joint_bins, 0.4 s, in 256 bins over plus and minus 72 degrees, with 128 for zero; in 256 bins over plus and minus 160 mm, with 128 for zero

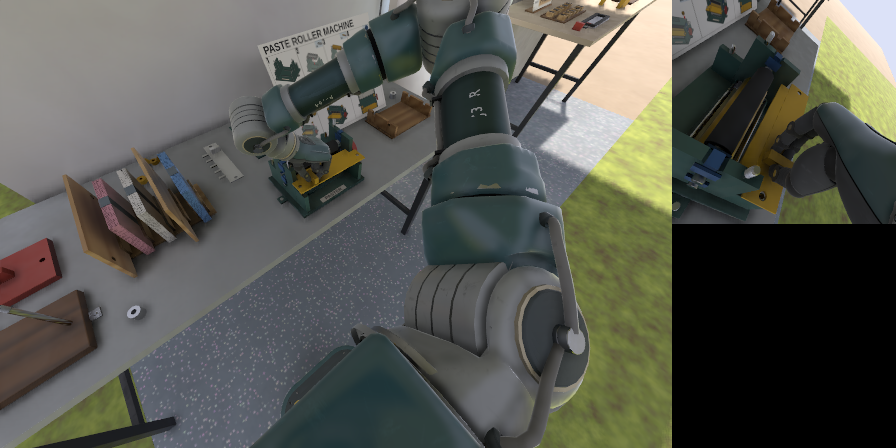R joints 117 44 -132 111 -98 98 -29, 479 -276 112, -1 -4 -100, -1 -100 4, 7, tips 16 33 124, 24 56 126, 6 56 125, -11 43 56, -22 42 51. Torso joints 637. Base. Head -39 57. Camera 106 -47 547, 42 -35 -84, -63 -77 0

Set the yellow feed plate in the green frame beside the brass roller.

126 128 128 128 127 127 129 0 128 128 128 128 128 128 128 128 128 128 128 128 128 128 128 128 128 128 128 128 128
